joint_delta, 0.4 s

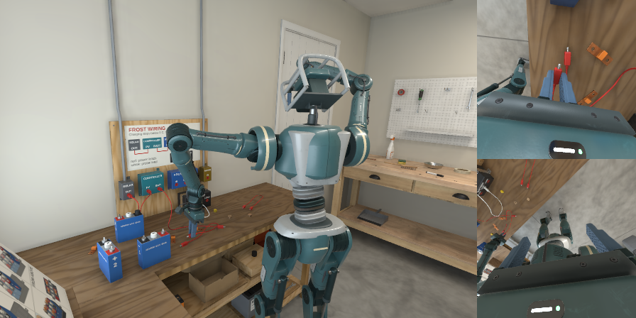R joints 159 21 -114 81 -30 107 -126, 337 -103 638, 0 0 -100, 0 -100 0, 110. L joints 39 107 -99 124 53 -38 148, 156 480 63, 1 9 -100, 94 34 4, 13. Torso joints 494. Base. Camera -898 559 654, 94 -26 -22, -26 -97 3

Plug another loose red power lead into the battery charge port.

R500500500499500500500500 L493531643532589500189487
